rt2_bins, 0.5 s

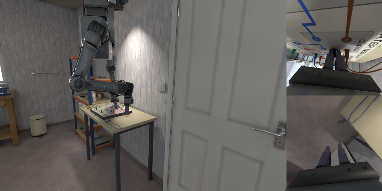R 218 -118 989, -4 3 -100, 4 100 3, 25. L 83 517 859, 20 -67 -72, 96 29 -1, 11. Base. Camera 215 -1221 1355, 11 97 -20, 99 -11 2

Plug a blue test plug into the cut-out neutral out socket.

0 128 128 128 128 128 128 186 127 128 128 128 128 128 186 128 128 128
